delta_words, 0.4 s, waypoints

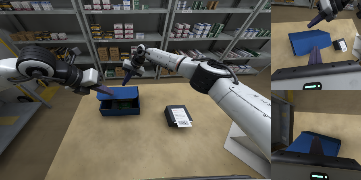R -80 414 467, -48 88 3, 87 48 7, 0. L -119 320 296, 43 82 38, 90 -41 -14, 0. Base. Camera 557, 0 72 70, 100 0 0

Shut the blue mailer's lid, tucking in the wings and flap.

R left 24 down 14 near 18 tipnear 2 tipleft 1 L right 28 down 56 away 5 tipaway 1 tipright 1 open 1 B500500500
